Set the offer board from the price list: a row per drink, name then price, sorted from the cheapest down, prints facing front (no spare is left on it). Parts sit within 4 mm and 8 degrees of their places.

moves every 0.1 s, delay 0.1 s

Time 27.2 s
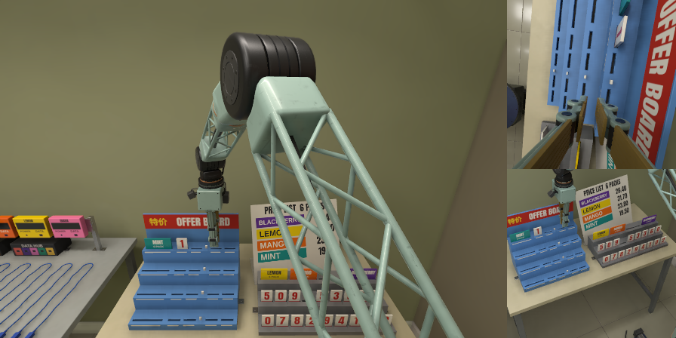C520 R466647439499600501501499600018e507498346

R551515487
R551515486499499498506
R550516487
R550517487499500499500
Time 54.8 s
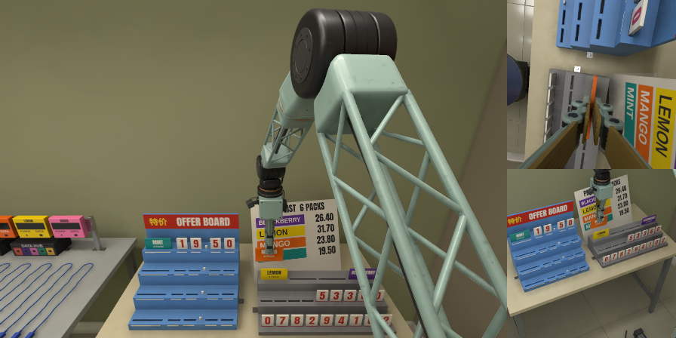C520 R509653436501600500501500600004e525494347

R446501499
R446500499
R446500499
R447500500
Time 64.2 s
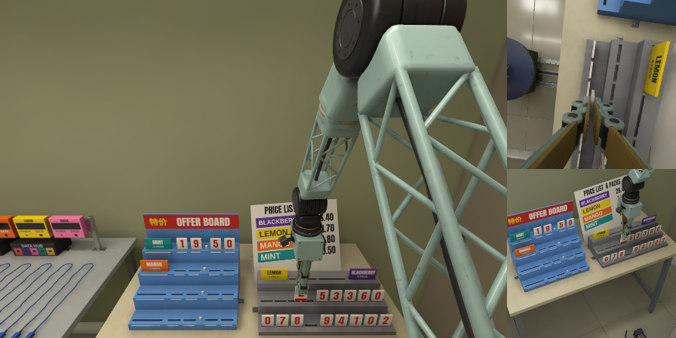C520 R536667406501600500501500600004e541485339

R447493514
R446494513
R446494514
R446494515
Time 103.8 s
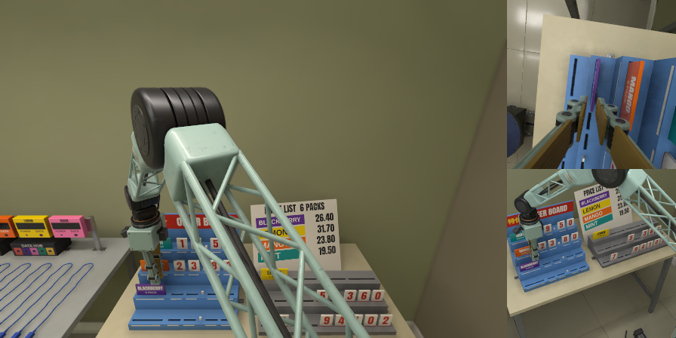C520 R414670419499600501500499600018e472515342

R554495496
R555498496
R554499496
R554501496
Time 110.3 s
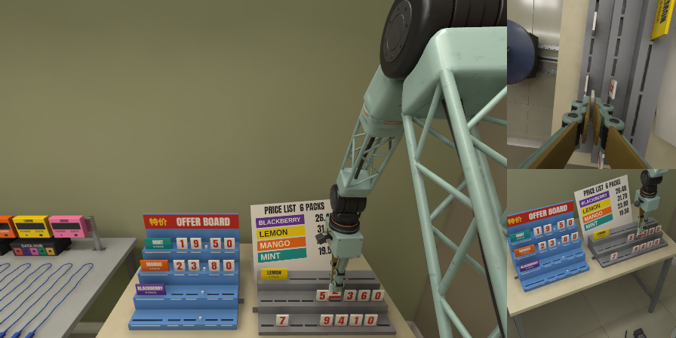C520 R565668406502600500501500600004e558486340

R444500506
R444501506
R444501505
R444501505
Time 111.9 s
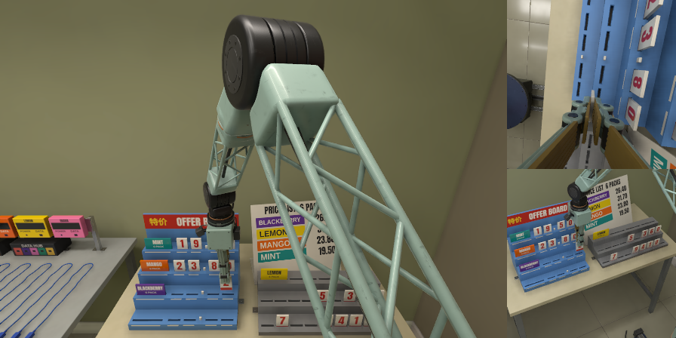C520 R467668416502600499501501600004e501498343

R444504506
R445505506
R445506505
R446508505
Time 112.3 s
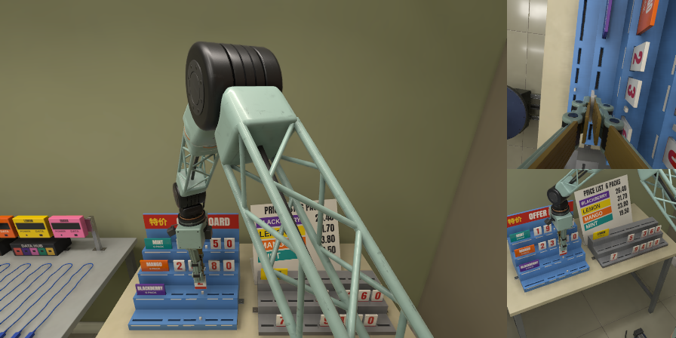C520 R442669418502600499501501600004e487506344

R452511505
R461513504
R475514503
R489514502
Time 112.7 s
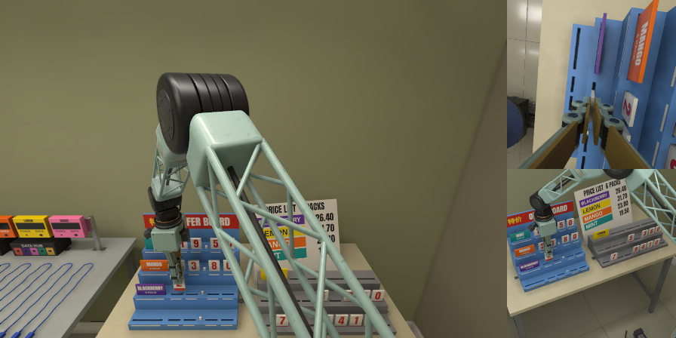C520 R426674420502600499501501600004e476515346

R497508501
R500503501
hold
hold
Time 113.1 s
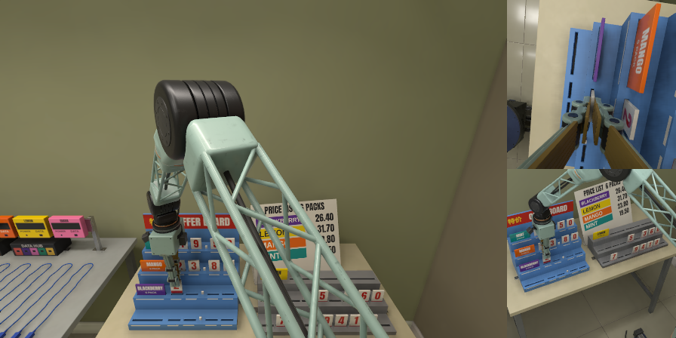C520 R425677420500600500501500600004e476516346

R500503499
R500506499
R500510500
R500511500
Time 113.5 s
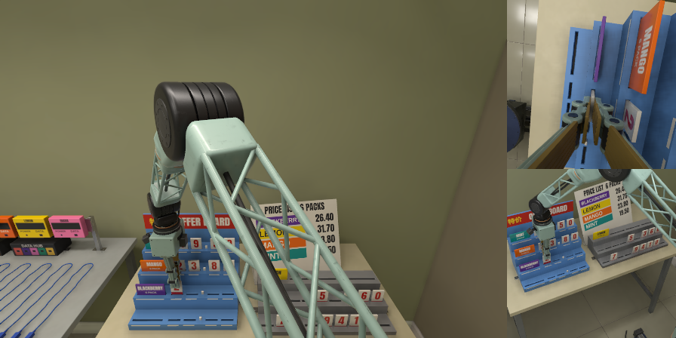C520 R425679420500600500501500600005e475517347

R500510500
R500507500
R500503500
hold
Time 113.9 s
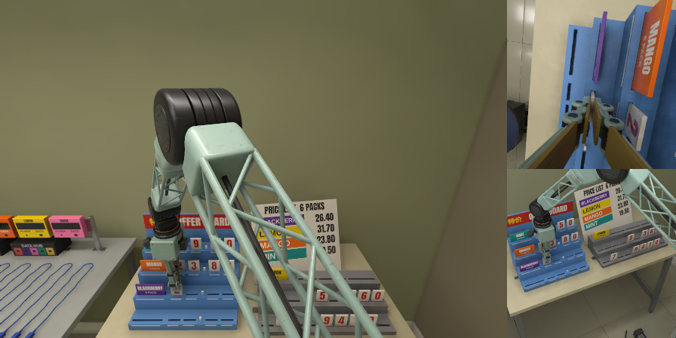C520 R425682420500600500501500600004e475519348

hold
R500501500500500500512
hold
hold
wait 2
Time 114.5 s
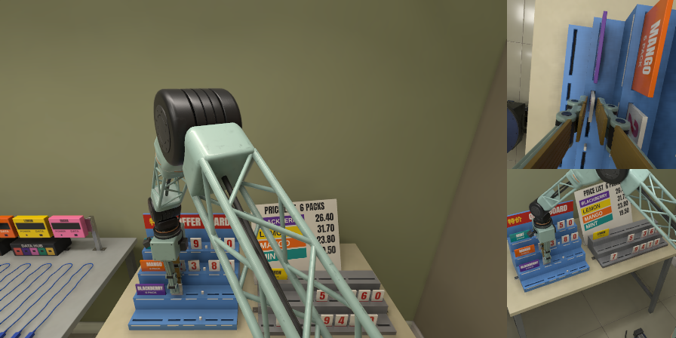C520 R425682420500600500501500600018e475519348

hold
R500495500
R500486500
R503475500
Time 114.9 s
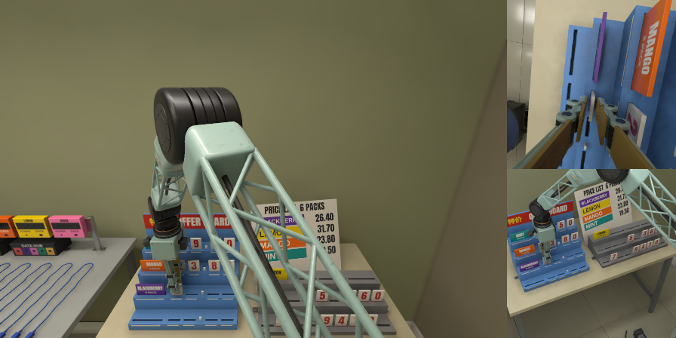C520 R425680420500600500501500600018e475517347

R509466500
R520466500
R533473500
R544485500
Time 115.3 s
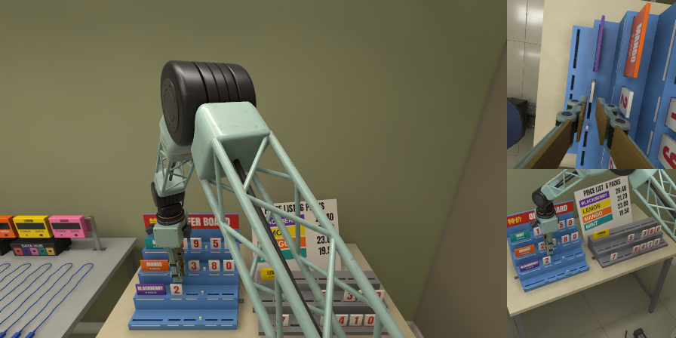C520 R433666420499600501501499600018e483507343

R551495500
R554501500
R555503500
R554503500
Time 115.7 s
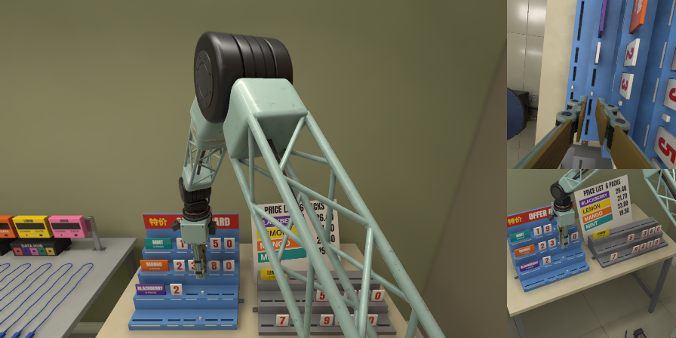C520 R457665420499600500501500600018e497500343

R555503500
R555503500
R554503500
R554503500
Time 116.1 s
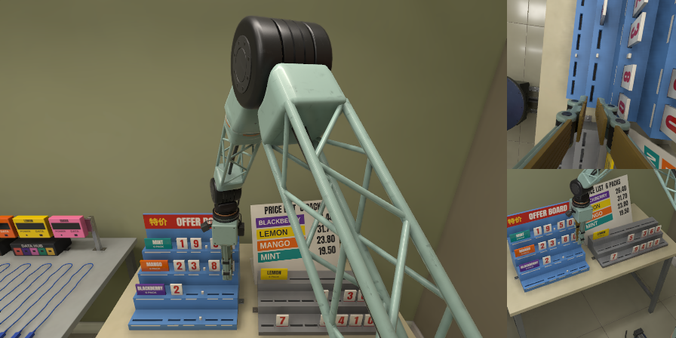C520 R481666420498600500501500600018e511495344

R554503500
R554503500
R554503500
R554503500500500498506
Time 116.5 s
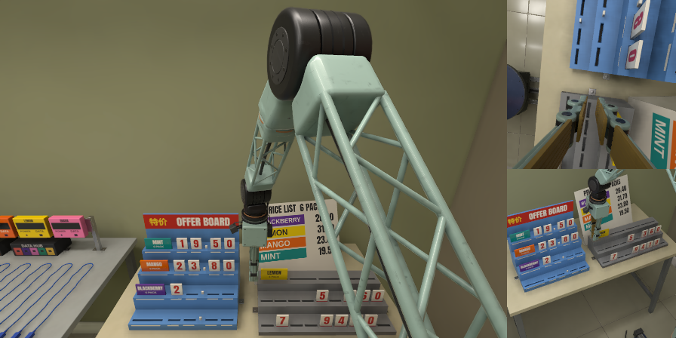C520 R505668419498600500501500600018e524493345

R554503500
R555503500
R555503500
R554503501
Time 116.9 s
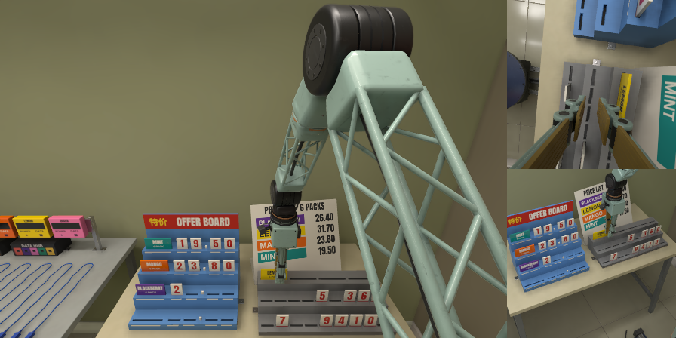C520 R529669419498600500501500600024e539492346

R554503501
R554503500
R554503499
R555503500
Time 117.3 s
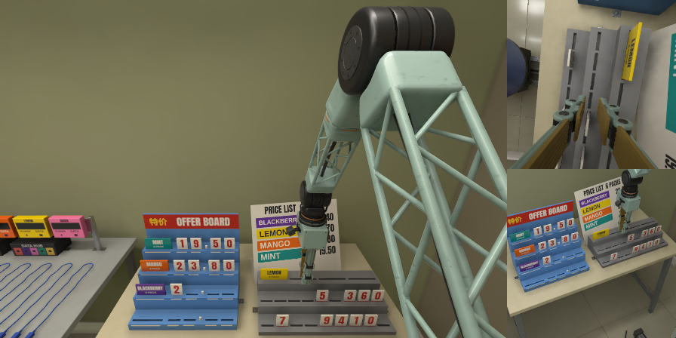C520 R554670419498600500501500600024e553492347

R555504500
R554504500
R554504500
R554506501
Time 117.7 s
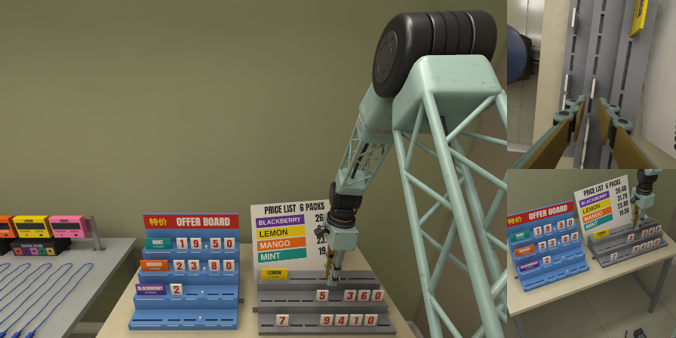C520 R578672419498600500501500600024e568493348

R554509501
R552513501
R547518500
R536524500
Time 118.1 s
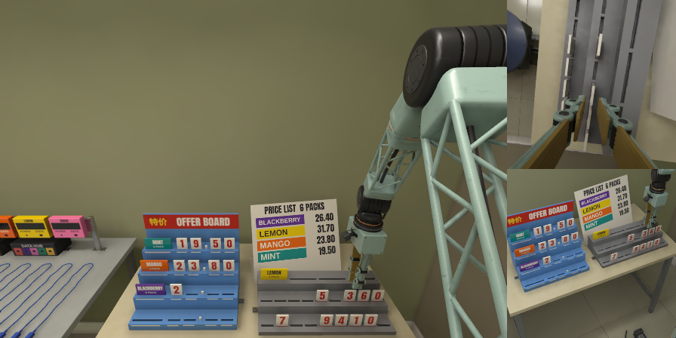C520 R601678419498600500501500600024e582499350

R521527501
R509526501
R503521501
R500513499
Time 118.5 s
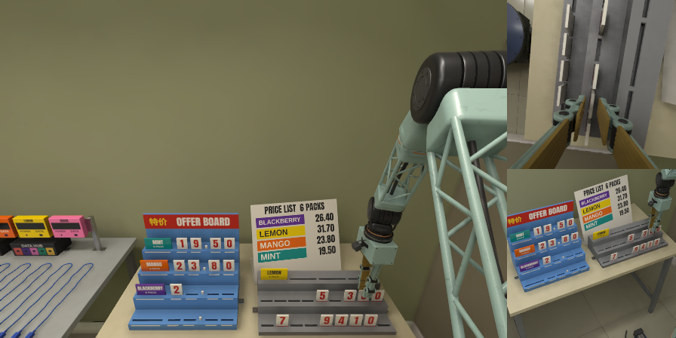C520 R607688419499600500501500600024e587506356

hold
R499500500
hold
hold
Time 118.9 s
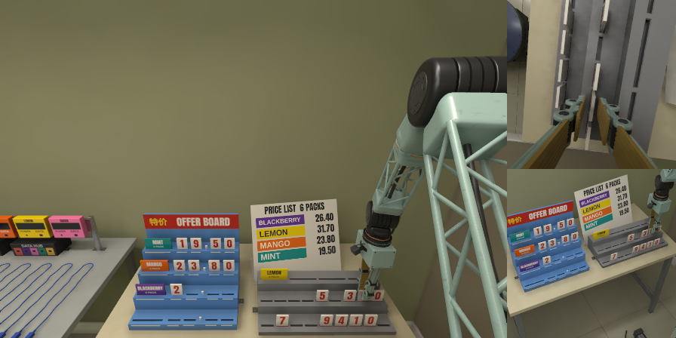C520 R607690418500600500501500600024e587506356

R500500500500500500476
hold
hold
hold
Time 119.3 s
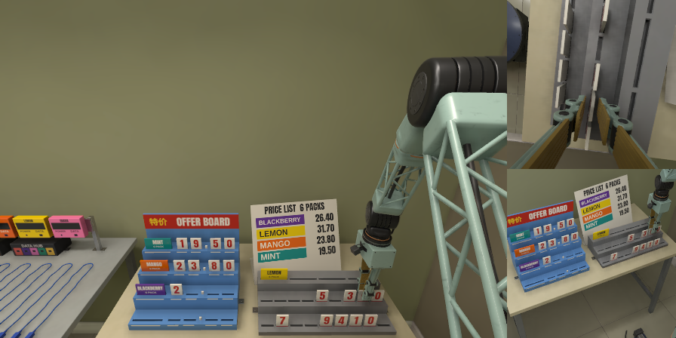C520 R607690418500600500501500600024e587507356

hold
hold
hold
hold
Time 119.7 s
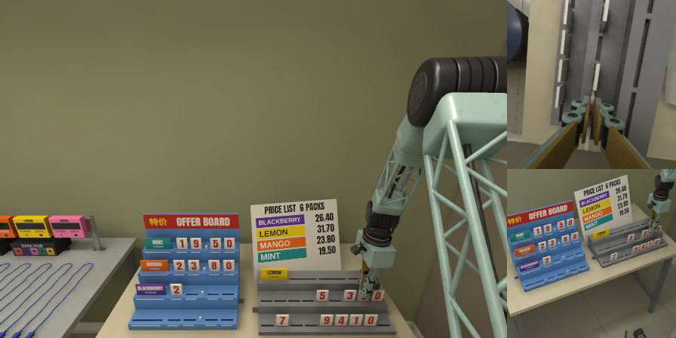C520 R607690418500600500501500600005e587507356

hold
hold
R500492500
R500482500
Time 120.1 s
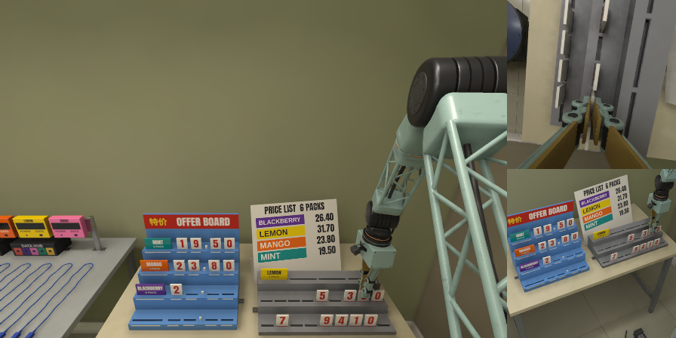C520 R607689418500600500501500600004e587506355

R500468500
R499459500
R492452500
R484451500
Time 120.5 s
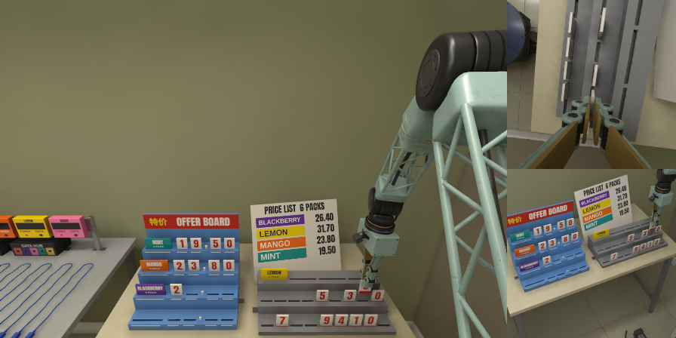C520 R605671419500600501501499600004e583495346

R471459500
R459469500
R450482500
R446492500
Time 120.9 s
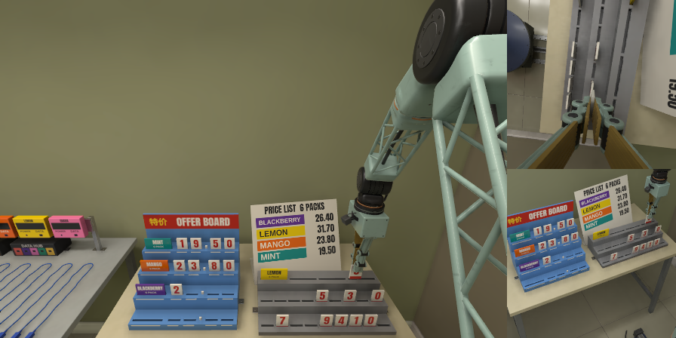C520 R589657419501600501501499600004e571486339

R445500501
R445503501
R445505500
R445506500
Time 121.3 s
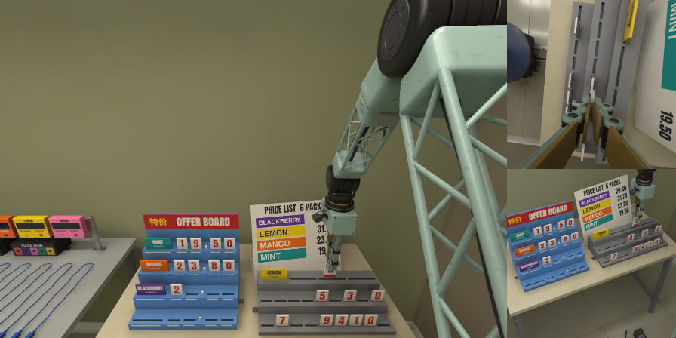C520 R565657419502600500501500600004e557485339

R444505500
R444505500
R444505500
R445505501
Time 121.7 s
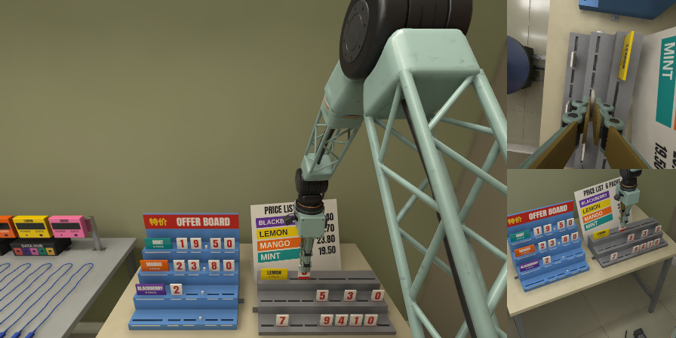C520 R540659419502600500501500600004e544486341

R445505501
R444506500
R444506500
R444505500
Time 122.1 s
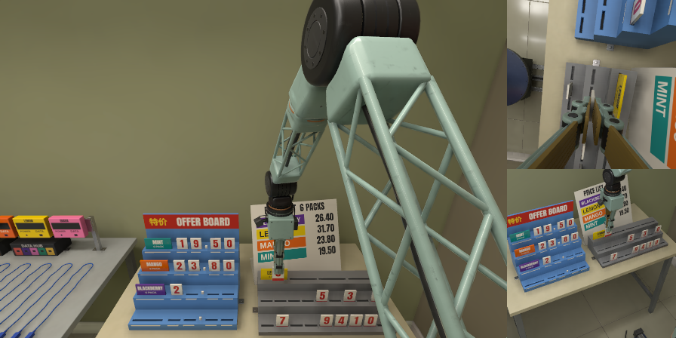C520 R516661419502600500501500600004e530489342

R445505501
R445506500
R445506500
R445505500
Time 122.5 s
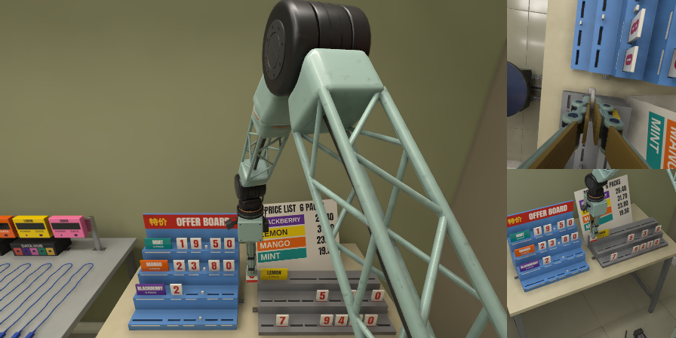C520 R491663419502600500501500600004e516493343

R445505501
R444506501
R445505501
R445506500
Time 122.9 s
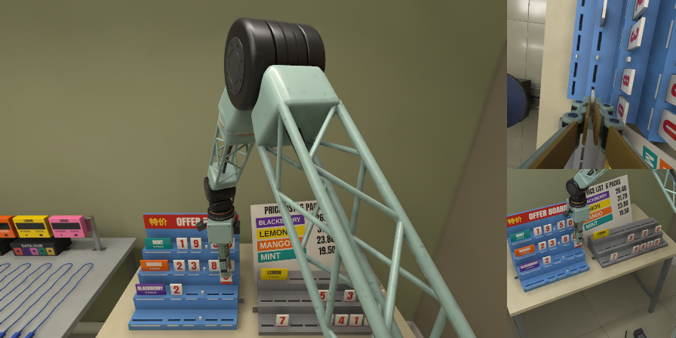C520 R467665420502600500501500600004e501498344

R445508500
R447510500
R456516501
R467521501
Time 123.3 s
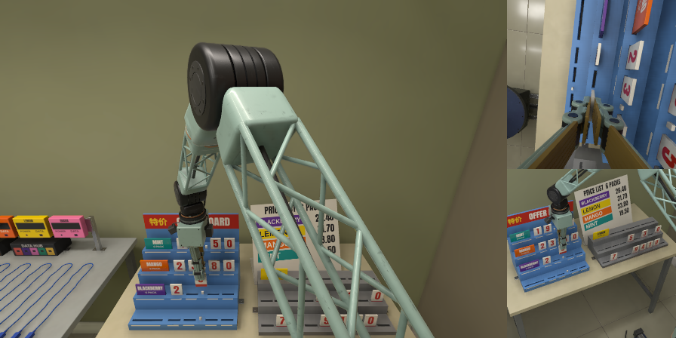C520 R445670420502600499501501600004e488506345

R482521501
R494516500
R500508500
R500503501
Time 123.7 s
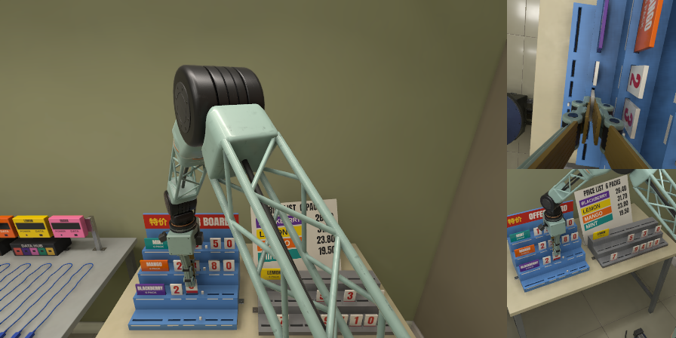C520 R439677420500600500501500600004e484511347

hold
hold
R500502500
R500506500
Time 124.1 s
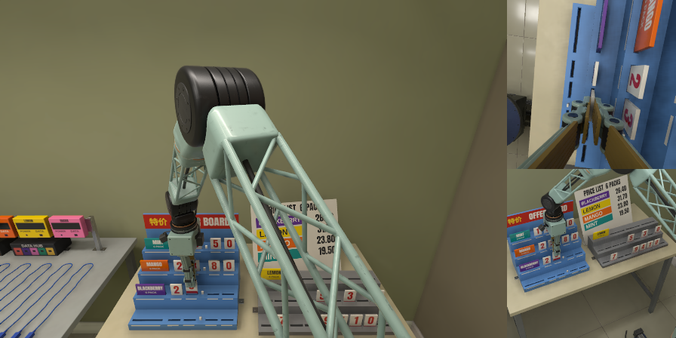C520 R439677420500600500501500600004e484511347

R500510500
R500511500
R500510500
R500508500
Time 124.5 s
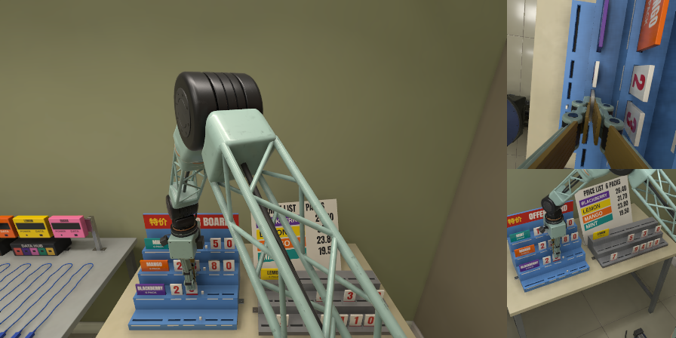C520 R439682420500600500501500600004e483514349

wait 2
R500501500
hold
R500501500500500500512
hold
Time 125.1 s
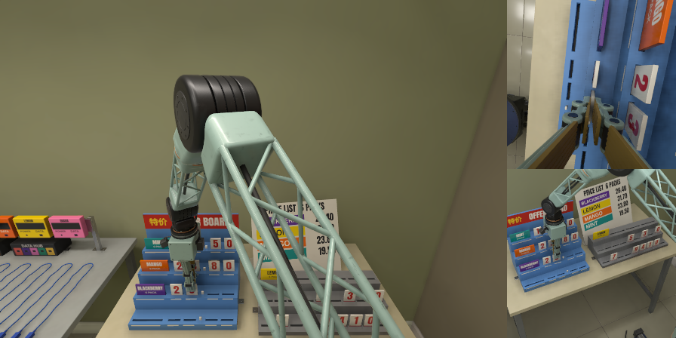C520 R439682420500600500501500600004e483514349

hold
hold
R500498500
R500491500
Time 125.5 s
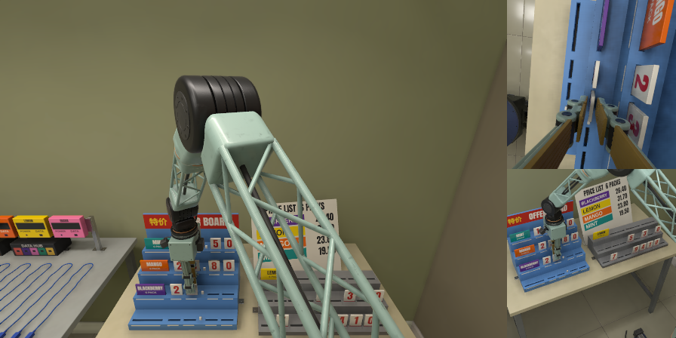C520 R439682420500600500501500600018e483514349

R501483500
R507477499
R516476498
R530480496
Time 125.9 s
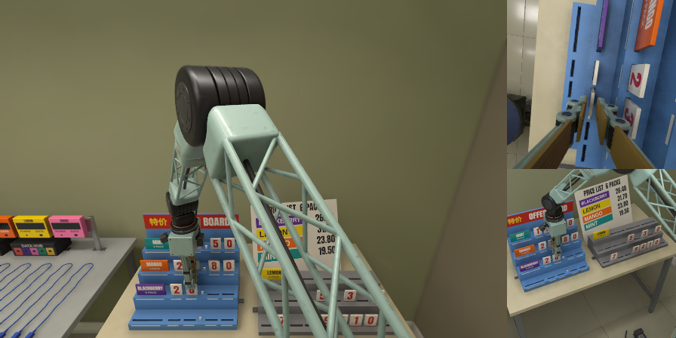C520 R442675420500600500501500600018e487508345

R543486495
R551493494
R553497493
R552500493
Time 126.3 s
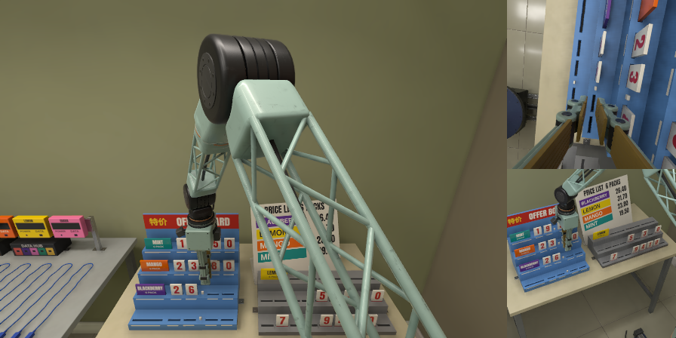C520 R461669417499600501501499600018e500499343

R552503494
R553504494
R553505494
R552505493
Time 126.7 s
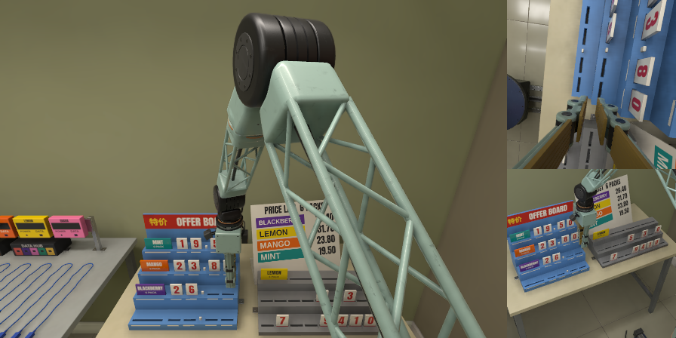C520 R484671414499600501501499600018e513494344

R551506494
R552507494
R552506493499500498506
R552506493
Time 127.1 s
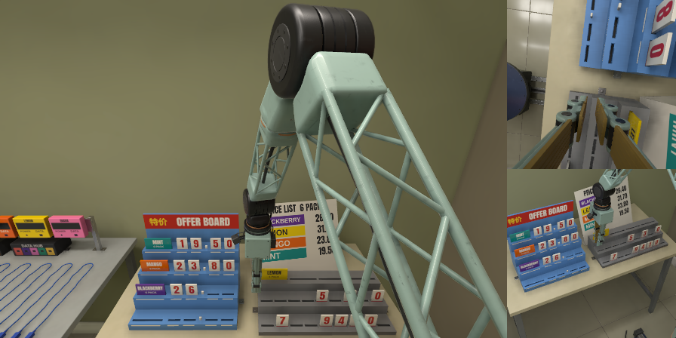C520 R507673411498600500501500600018e526492345

R552506494
R552506494
R552505494
R552506493
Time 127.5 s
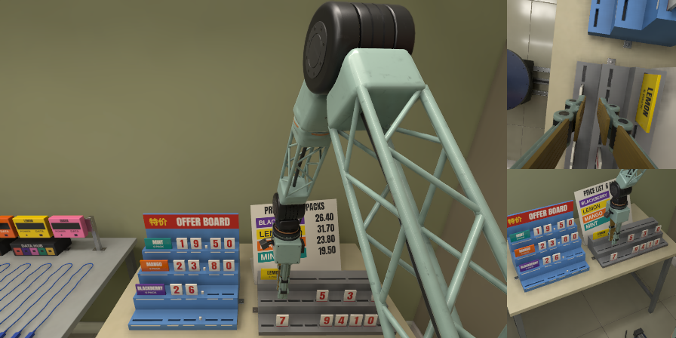C520 R530676408498600500501500600024e540491346

R552507494
R552508494
R552509494
R551512494
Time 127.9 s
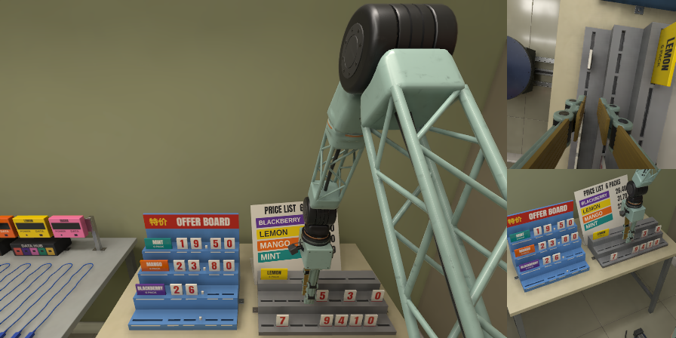C520 R554679405498600500501500600024e555492347

R549516494
R545522494
R539527495
R525530497
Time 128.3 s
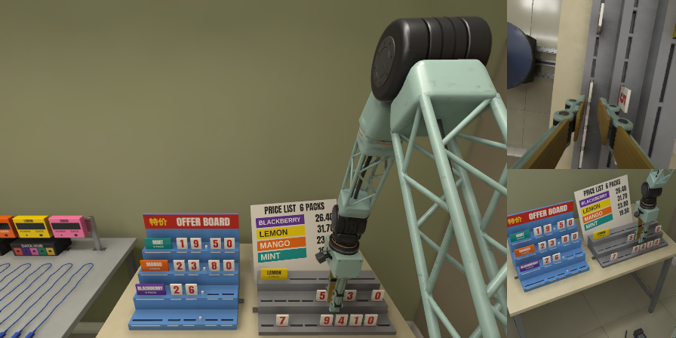C520 R574687402498600500501500600024e569497352

R512529499
R503524500
R501517500
R500508500
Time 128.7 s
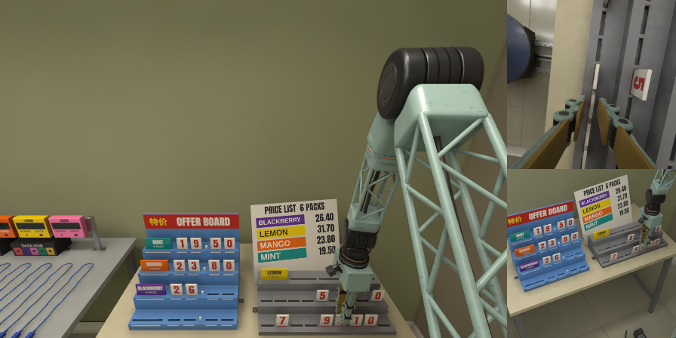C520 R580698401499600499501501600024e572505358

hold
hold
hold
R500500500500500500476
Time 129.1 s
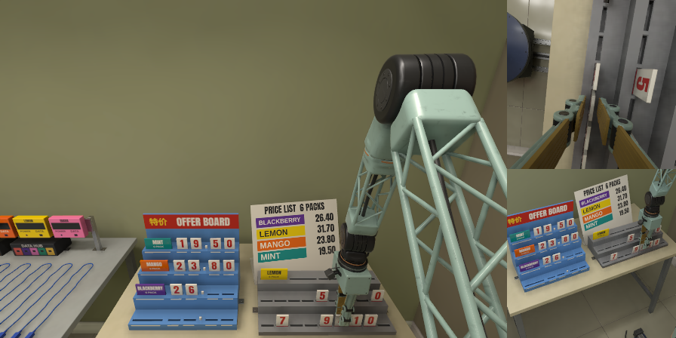C520 R580700401500600500501500600024e572505359

hold
hold
hold
hold
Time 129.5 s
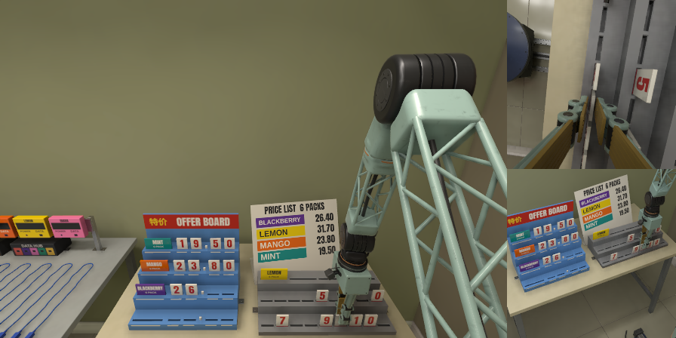C520 R580700401500600500501500600005e572505359

hold
hold
hold
R500492500
R500482500
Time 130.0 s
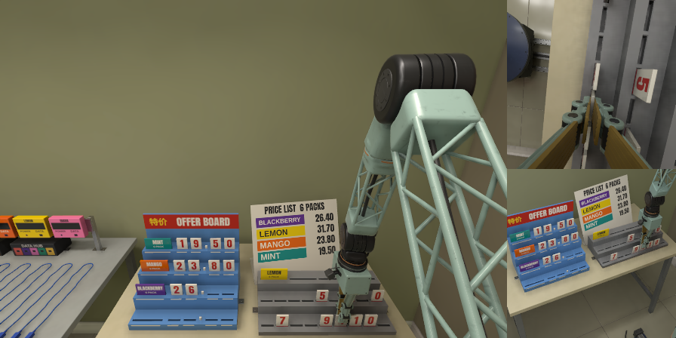C520 R580699401500600500501500600004e572504358

R499468500
R498459501
R493451501
R485452502
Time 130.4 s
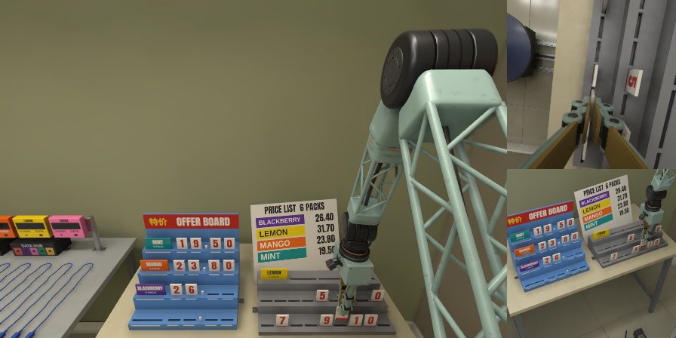C520 R579684401500600501501499600004e569492346

R472461504
R460473506
R451486508
R446495508
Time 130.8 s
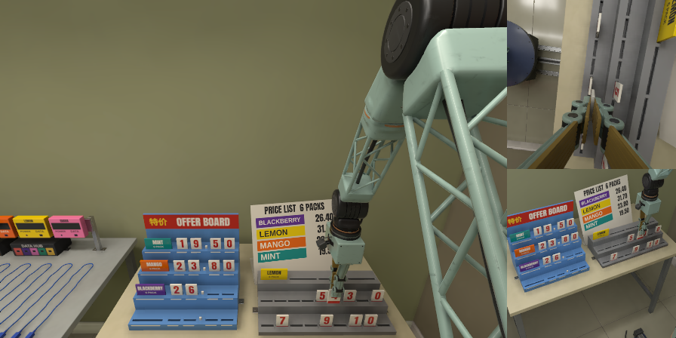C520 R565668403501600500501500600004e557485339

R444500509
R444500508
R445500508
R445501509
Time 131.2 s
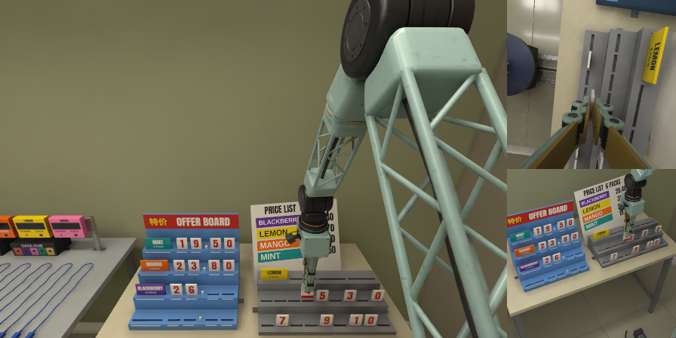C520 R541667407502600499501501600004e542486340

R445502509
R444502508
R444501508
R444501508
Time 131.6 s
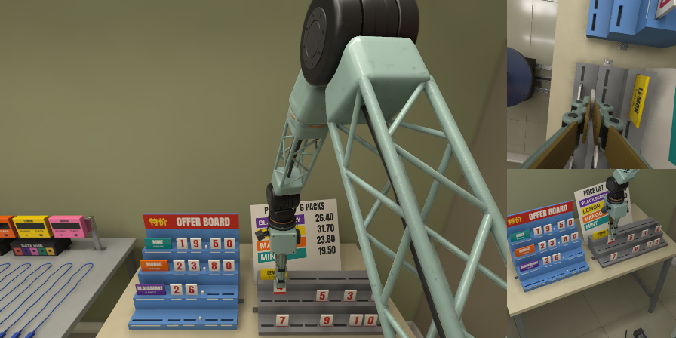C520 R517668411502600499501501600004e528489342

R445502508
R445503509
R445504509
R444505508
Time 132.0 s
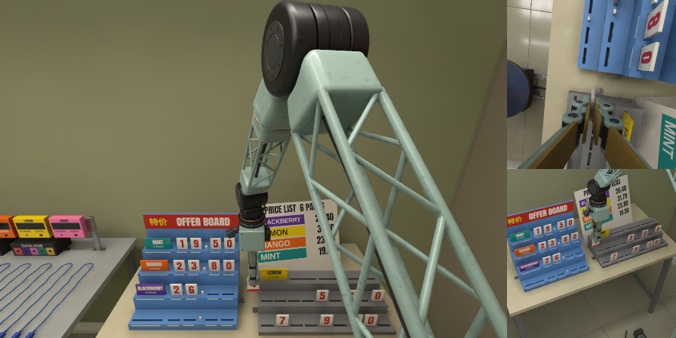C520 R493668415502600499501501600004e514494344

R444507508501500502500
R446508508
R453511507
R462513506
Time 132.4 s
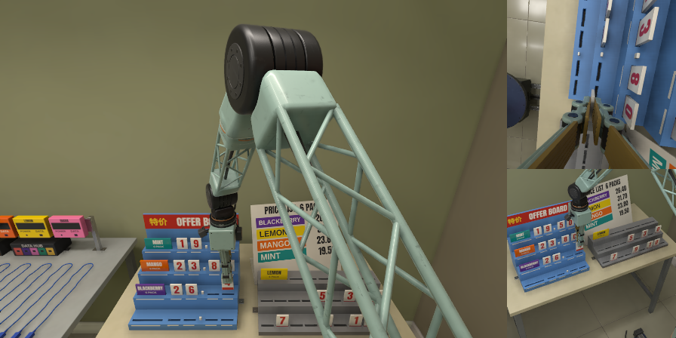C520 R469671419502600499501501600004e500501346

R476514504
R489513502
R497509501
hold
